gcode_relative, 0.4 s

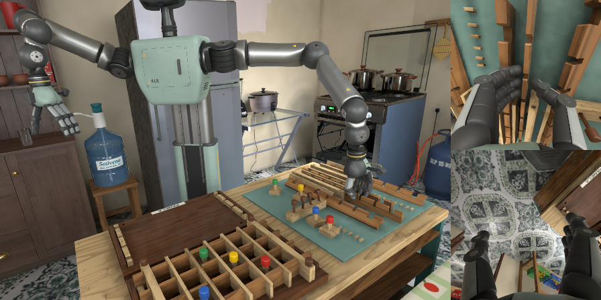R 484 -268 349, 0 0 -100, 0 100 0, 126, tips 0 -75 145, 23 74 147, 0 74 147, -23 74 147. L 248 736 51, -10 10 -99, 70 -70 -14, 15, tips 0 17 145, 23 -16 146, 0 -16 147, -23 -16 146. Base. Camera 1210 512 542, -92 -24 -32, -23 97 -6

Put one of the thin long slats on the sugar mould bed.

T2 G91 G1 X0.0 Y0.0 Z0.0 A0.0 B0.0 C0.0 S5.4
T2 M100 (thumb) 0.0 -4.8 0.5
T2 M100 (index) 0.0 5.0 0.0
T2 M100 (middle) 0.0 5.9 -1.1
T2 M100 (ring) 0.0 5.1 0.1
